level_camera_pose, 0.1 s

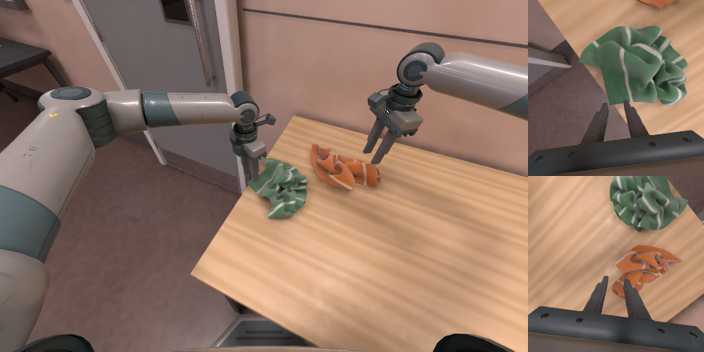R 326 455 460, 0 100 -2, -20 2 98, 36. L -46 576 485, 3 100 -3, 63 -5 -78, 36. Base. Head 0 50. Camera 1437, 0 77 64, 100 0 0
R581614365500600498480502598036 L488644371503600497563495422036 B500500500 E500500

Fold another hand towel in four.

R578613369500600500467500594036 L489647373503600496567495426036
